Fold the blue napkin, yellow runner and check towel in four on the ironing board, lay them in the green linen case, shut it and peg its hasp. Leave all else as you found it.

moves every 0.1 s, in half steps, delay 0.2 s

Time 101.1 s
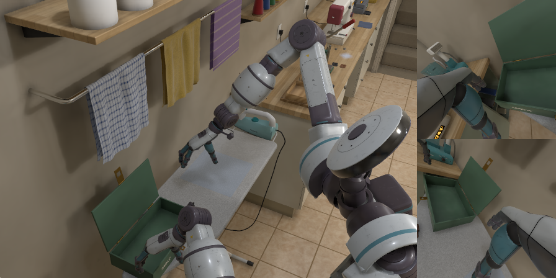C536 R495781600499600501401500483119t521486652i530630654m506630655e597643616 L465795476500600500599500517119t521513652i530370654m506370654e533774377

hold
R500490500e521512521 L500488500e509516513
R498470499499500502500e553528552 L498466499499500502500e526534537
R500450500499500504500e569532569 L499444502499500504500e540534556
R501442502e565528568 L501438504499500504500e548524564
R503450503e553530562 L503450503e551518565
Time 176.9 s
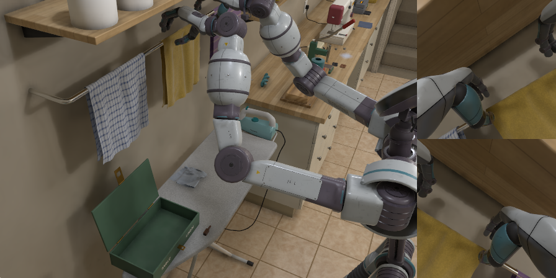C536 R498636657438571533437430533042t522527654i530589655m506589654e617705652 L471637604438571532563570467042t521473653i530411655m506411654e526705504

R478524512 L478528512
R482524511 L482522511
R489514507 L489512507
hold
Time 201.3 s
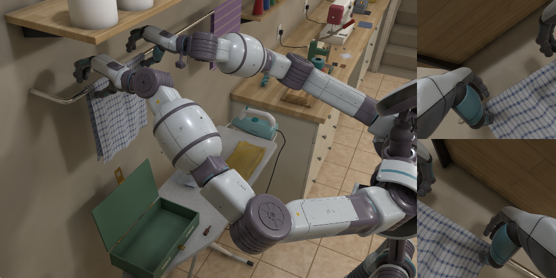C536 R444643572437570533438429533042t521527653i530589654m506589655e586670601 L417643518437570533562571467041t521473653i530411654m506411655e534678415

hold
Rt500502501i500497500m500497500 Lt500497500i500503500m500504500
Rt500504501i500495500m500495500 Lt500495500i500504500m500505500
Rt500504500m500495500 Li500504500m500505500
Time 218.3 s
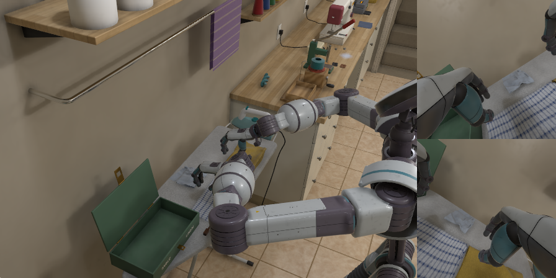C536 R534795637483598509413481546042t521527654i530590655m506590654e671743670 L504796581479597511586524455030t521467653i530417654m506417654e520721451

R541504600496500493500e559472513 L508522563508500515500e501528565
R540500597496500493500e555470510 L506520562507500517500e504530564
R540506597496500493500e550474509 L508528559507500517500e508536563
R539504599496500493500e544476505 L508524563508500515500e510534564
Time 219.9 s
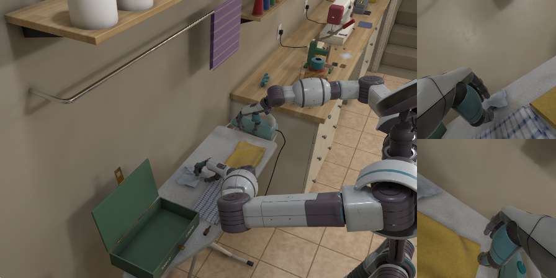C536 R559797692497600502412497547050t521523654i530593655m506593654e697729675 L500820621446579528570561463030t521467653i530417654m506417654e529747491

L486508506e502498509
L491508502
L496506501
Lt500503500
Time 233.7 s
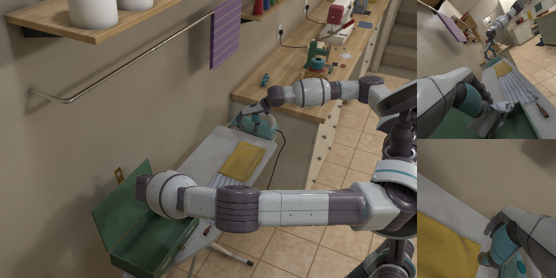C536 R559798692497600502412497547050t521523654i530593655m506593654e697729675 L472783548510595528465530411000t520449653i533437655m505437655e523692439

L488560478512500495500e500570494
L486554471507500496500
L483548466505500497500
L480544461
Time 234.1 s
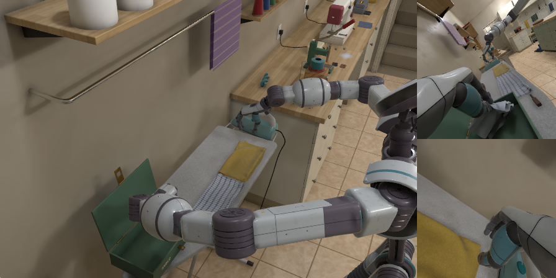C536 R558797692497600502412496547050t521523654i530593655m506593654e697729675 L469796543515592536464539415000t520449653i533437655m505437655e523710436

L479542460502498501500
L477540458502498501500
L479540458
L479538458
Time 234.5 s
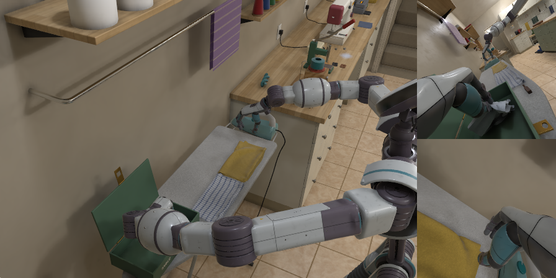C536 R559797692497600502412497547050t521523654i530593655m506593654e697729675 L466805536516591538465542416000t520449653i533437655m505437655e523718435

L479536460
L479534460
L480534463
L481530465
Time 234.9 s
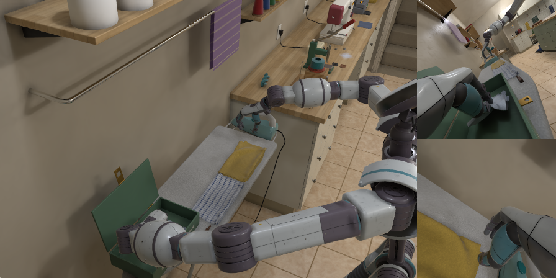C536 R558797692497600502412497547050t521523654i530593655m506593654e697729675 L461813527516591539465542416000t520449653i533437655m505437655e523724436

L484526468
L487520475
L491516483
Lt504481493i497512495m501506496
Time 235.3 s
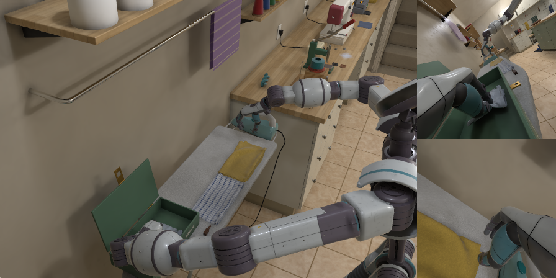C536 R558797692497600502412497547050t521523654i530593655m506593654e697729675 L457819520516591539465542416000t520449653i533437655m505437655e524730438

L499502502t502498498i498495500m501493499
L504498507t502512500i498486500m501488500
L504496507t502516501i499484500m500484500
L504496507t501516501i499486499m500488500
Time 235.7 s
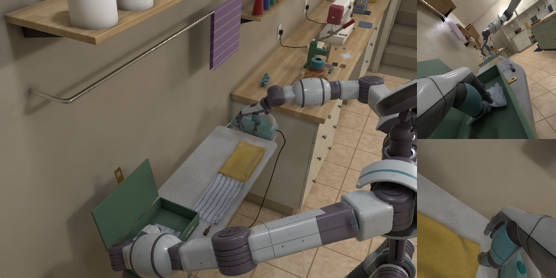C536 R558797692497600502412497547050t521523654i530593655m506593654e697729675 L456821518516591539465542416000t520449653i532435655m505435655e524732439

L502496507t500507500i499494499
L503496505t500501500i499499500e496492505
Le496492505
L499498502
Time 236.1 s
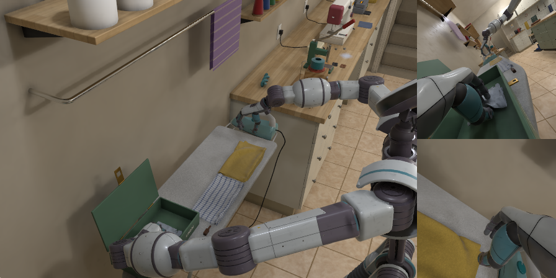C536 R559797692497600502412497547050t521523654i530593655m506593654e697729675 L457820519516591539465542416024t521464653i530420654m506420655e524731439

hold
hold
hold
L496488493
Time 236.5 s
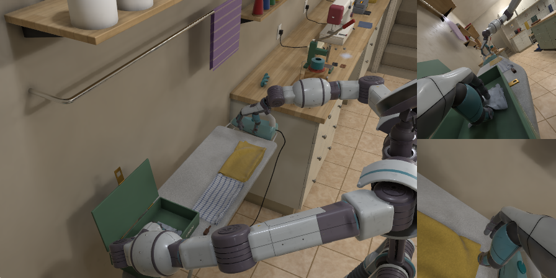C536 R559798692497600502412497547050t521523654i530593655m506593654e697729675 L457820520516591539465542416024t522464653i530420655m506419655e524730440

L493476483498500499500
L489462474496500501500
L490460472496502501500
L491472481498502501500e501492482
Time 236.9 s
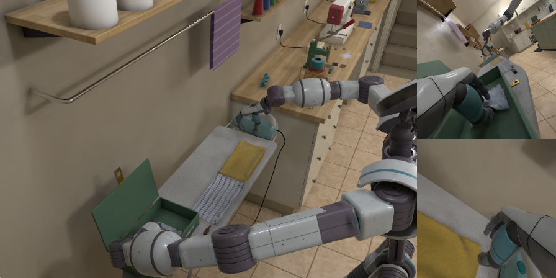C536 R559798692497600502412497547050t521523654i530593655m506593654e697729675 L456818519516591539465542416024t522464653i530420655m506419655e524728439

Le505516483
Le509530484
Le510530486
L499496502e510532488
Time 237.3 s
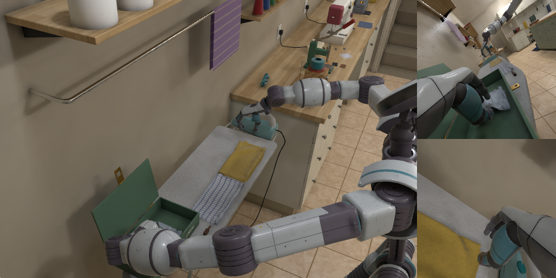C536 R559798692497600502412497547050t521523654i530593655m506593654e697729675 L454812514516592536464539415024t522464653i530420655m506419655e524727435

Le510534488
L500500500e509532490
Le511532493
Le512534495
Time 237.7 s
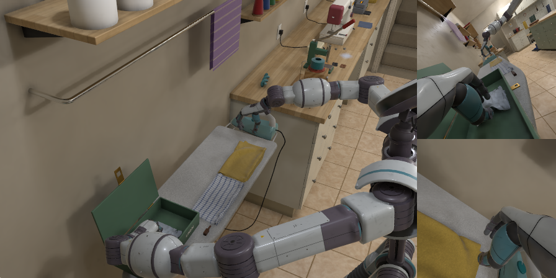C536 R559798692497600502412497547050t521523654i530593655m506593654e697729675 L454812514516592536464539415024t522464653i530420655m506419655e526733432

Le510534495
Le509532497
L500500500e511534499
Le512534502
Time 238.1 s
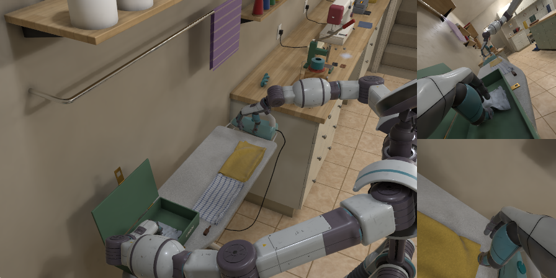C536 R558798692497600502412497547050t521523654i530593655m506593654e697729675 L454812514516592536464540416024t522464653i530420655m506419655e528740431

Le511534503
Le511534505
L499500502e511534505
Le510534507
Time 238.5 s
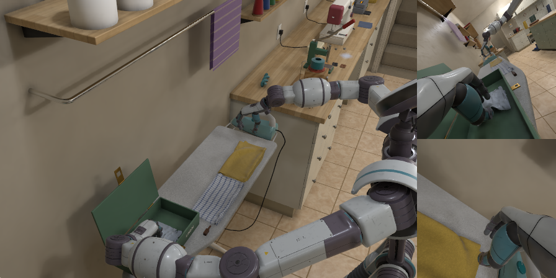C536 R559797692497600502412497547050t521523654i530593655m506593654e697729675 L454812514516592536464540416024t522464653i530420655m506419655e530747431

Le512534510
Le511534512
Le512534516
Le512534516
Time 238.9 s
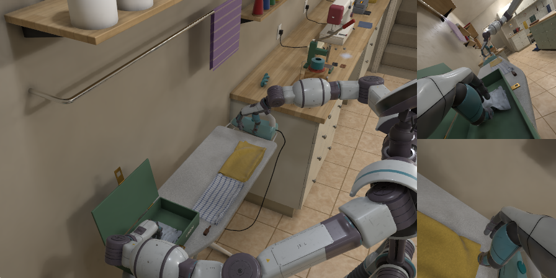C536 R559798692497600502412497547050t521523654i530593655m506593654e697729675 L454812514516592537464540416024t522464653i530420655m506419655e532754432

Le511532520
Le510532522
Le512532524
Le511530526
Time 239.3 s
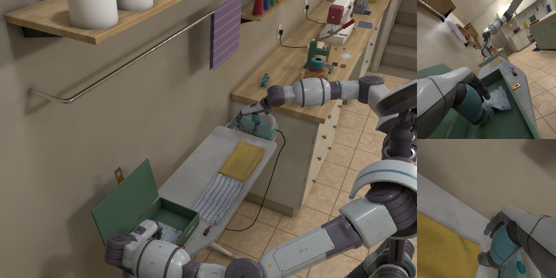C536 R558797692497600502412497547050t521523654i530593655m506593654e697729675 L454812514516592537464540416024t522464653i530420655m506419655e534761436

L499498502e510528528
Le510526530
Le509526532
Le509524534
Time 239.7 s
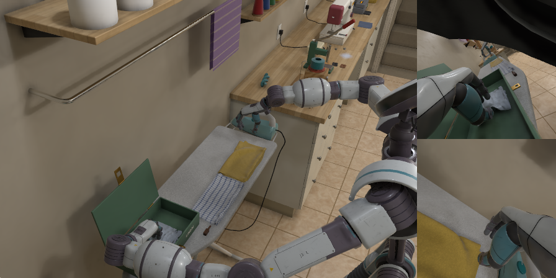C536 R558797692497600502412497547050t521523654i530593655m506593654e697729675 L454812514516592537464540416024t522464653i530420655m506419655e537767441

Le508524536
L503486505495500503500t500503500i500497500m500498500e509520526
L507458517488500507500t500507500i500494500m500494500e507510506
L514428529481500509500t500510500i500491500m500491500e502500494
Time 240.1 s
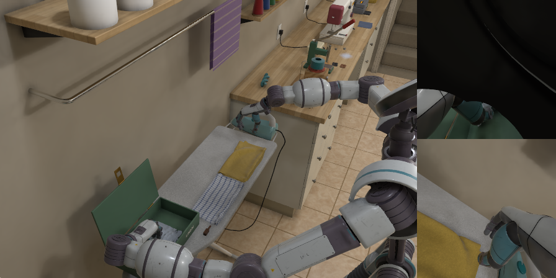C536 R559798692497600502412497547050t521523654i530593655m506593654e697729675 L454812514516592537464540416024t522464653i530420655m506419655e538773448

L525420543476500510500t500510500i500490500m500490500
L533430558477496508500m500493500
L539444572482488505500
L548466583487480502500
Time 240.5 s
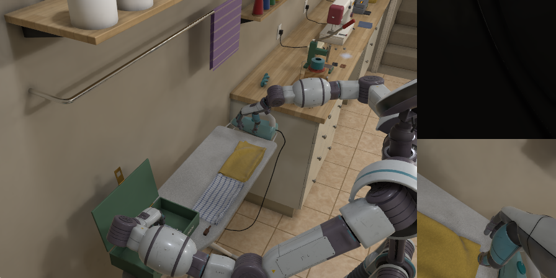C536 R559797692497600502412497547050t521523654i530593655m506593654e697729675 L457800519510596525463527411043t521474653i530411655m506410655e539774448

L556488592492472500500t500501500e531548516
L562500600496466499500e539556522
L565504605499464498500e541556525
R500498500 L565502605500464500500e538550526
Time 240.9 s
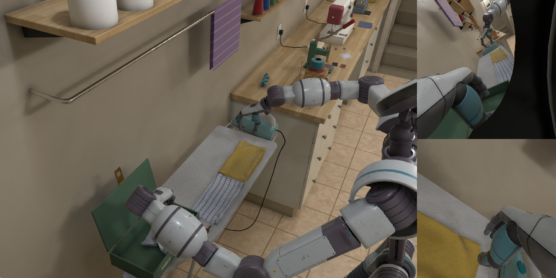C536 R559798692497600502412497547050t521523654i530593655m506593654e697729675 L465793533505599515472516405049t521477653i530407655m506407655e542779450

R500500500 L565506605500462500500e538548532
R498498499 L565504605500462500500e536544540
L565504605498464499500e533538550
L565506605498464499500
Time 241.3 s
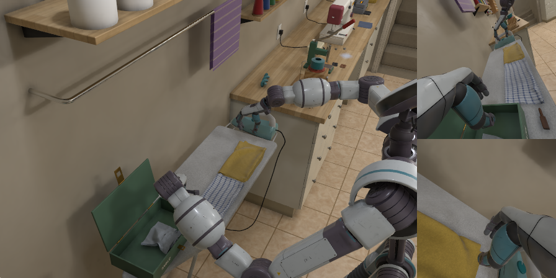C536 R559798692497600502412497547050t521523654i530593655m506593654e697729675 L478793554503599513497513401050t521477653i530407655m506407655e550789456

R500500500 L565504605498464499500
L559504597498466499500
L549504581498472499500e543532580
L542504569499476502500e570542609
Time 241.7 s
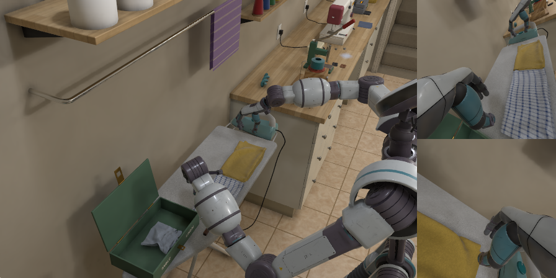C536 R558797692497600502412497547050t521523654i530593655m506593654e697729675 L491794576500599512524511404050t521477653i530407655m506407655e557796467

L543504567498478501500e596546633
R500498500 L543504571498476499500e607536645
L535502558498480499500e585520615
L520504531e544508557
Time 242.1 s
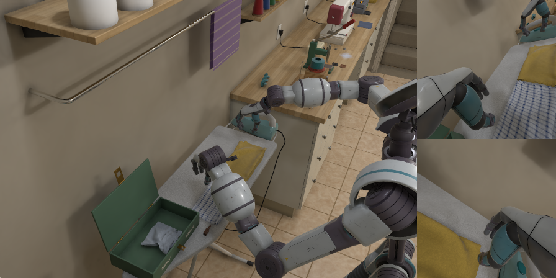C536 R558797692497600502412497547050t521523654i530593655m506593654e697729675 L502795594499599510545510411050t521477653i530407655m506407655e570804489

Le510500516
hold
hold
R500502500498500499500
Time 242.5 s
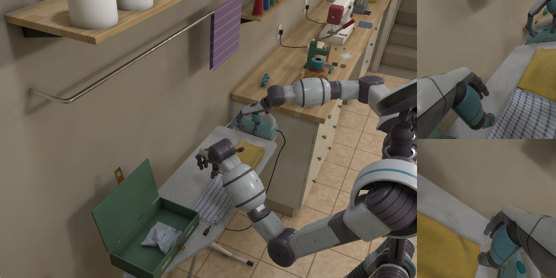C536 R559797693497600502412497547050t521523654i530593655m506593654e697729675 L507795602498600509553509416050t521477653i530407655m506407655e581807503

hold
hold
hold
L500500500
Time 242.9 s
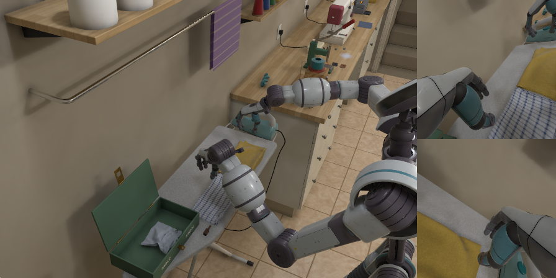C536 R558797692497600501412497547050t521523654i530593655m506593654e697729675 L507795601498600509553509416050t521477653i530407655m506407655e581807503

L500494506501502502500
L502486515503504505500
L503474526506508508500e486492498
L504464535509510511500e476488495
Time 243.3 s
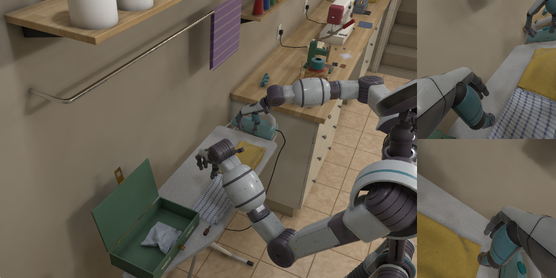C536 R558797692497600501412497547050t521523654i530593655m506593654e697729675 L507795602498600510552509415050t521477653i530407655m506407655e581807503

L506454543512514516500e473484494
L511444553515518519500e472482496
L517434561517520520500e466478494
L526428568521522521500e462476495
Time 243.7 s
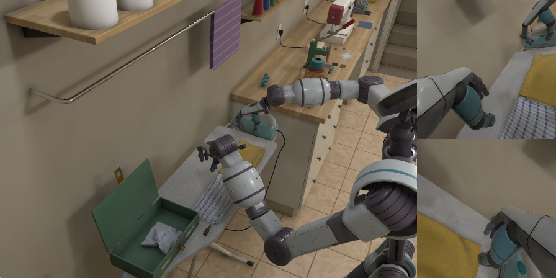C536 R558797692497600501412497547050t521523654i530593655m506593654e697729675 L508788609491598516545518413050t521477653i530407655m506407655e577804503

L535422573522526523500e459474492
L544418576524528526500e455470491
R500498500 L554412577528532525500e452464488
L567414576528534525500e450462485
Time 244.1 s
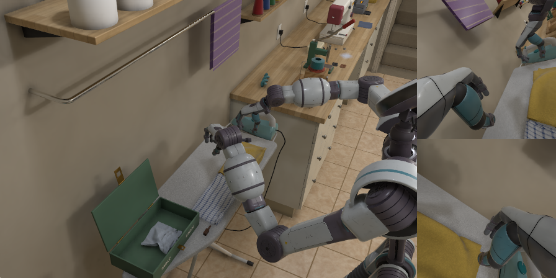C536 R558797692497600501412497547050t521523654i530593655m506593654e697729675 L512773623479593530527535410050t521477653i530407655m506407655e569799502

L577416571529534523500e448458485
L586420568529536521500e447454482
L593426559532536520500e444450479
L598434550530536517500e442444476
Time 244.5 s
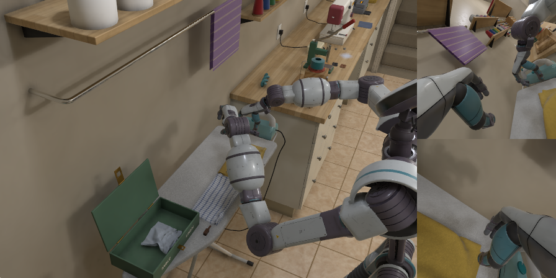C536 R558797692497600501412497547050t521523654i530593655m506593654e697729675 L525755640472581551499553415050t521477653i530407655m506407655e559790500

L599444540530536513500e443442475
L596450529530536511500e443436473
L591462517527534506500e443432468
L581472508527530502500e443428466
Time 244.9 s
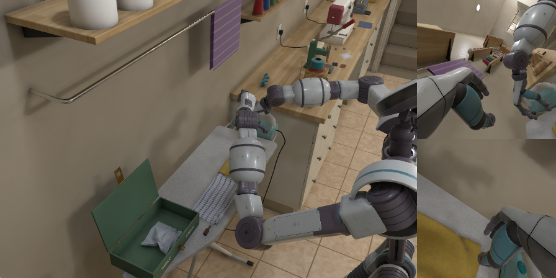C536 R558797692497600501412497547050t521523654i530593655m506593654e697729675 L545740652477565573472567431050t521477653i530407655m506407655e547779497

L569478500525526499500e446422465
L553486489524522497500e449420462
L537490482521518492500
L518496476520512489500
